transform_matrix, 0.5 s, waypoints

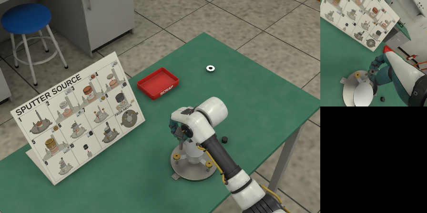R 573 -398 155, 0 0 -100, 100 -6 0, 13, tips 15 33 124, 24 60 125, 7 62 125, -10 42 56, -22 42 51. Base. Camera 38 185 1166, 49 -45 -74, -68 -73 -1
matrix: 0.064 0.998 0.004 0.573 0.998 -0.064 -0.001 -0.398 -0.001 0.004 -1.000 0.155; gripper: 0.013; thumb: 0.015 0.033 0.124; index: 0.024 0.060 0.125; middle: 0.007 0.062 0.125; ring: -0.010 0.042 0.056; little: -0.022 0.042 0.051
base: 0.000 0.000 0.000

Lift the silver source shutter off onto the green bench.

matrix: 0.217 0.976 0.004 0.512 0.976 -0.217 0.001 -0.317 0.002 0.004 -1.000 0.076; gripper: 0.001; thumb: 0.017 0.054 0.116; index: 0.022 0.051 0.122; middle: 0.006 0.051 0.120; ring: -0.011 0.042 0.056; little: -0.021 0.042 0.051
